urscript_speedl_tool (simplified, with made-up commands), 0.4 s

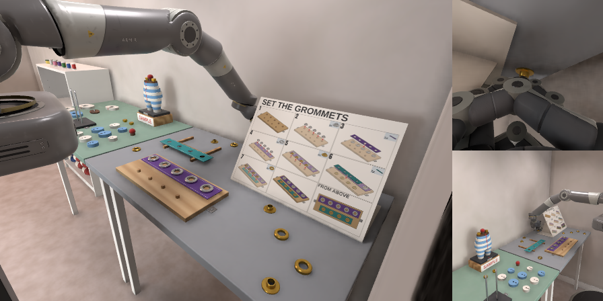R 243 408 834, 61 71 -34, 39 10 92, 0, tips 0 -21 168, 30 -49 56, 0 -8 177, -30 -50 54. Camera 435, 1 41 91, 100 -1 0

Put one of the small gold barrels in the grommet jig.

speedl(in_tool([0.046, 0.021, -0.047, 0.00, 0.00, 0.00]), a=5)
rq_move(255)
set_thumb([0.000, -0.019, 0.006])
set_index([0.000, 0.000, 0.000])
set_middle([0.000, 0.000, 0.000])
set_ring([0.000, 0.000, 0.000])
